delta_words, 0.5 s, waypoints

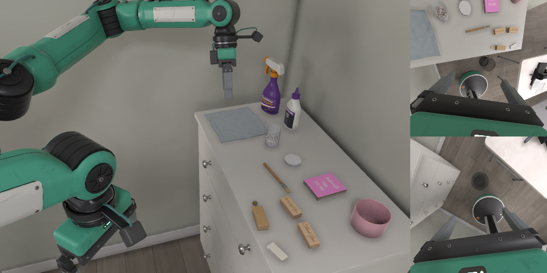R -161 492 313, 0 100 0, -48 0 -88, 110. L 64 472 839, 6 95 -31, -1 -31 -95, 110. Camera 1715, 0 61 79, 100 0 0

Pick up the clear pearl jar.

R right 0 L right 124 down 148 away 74 tipaway 6 ccw 19 tipleft 7
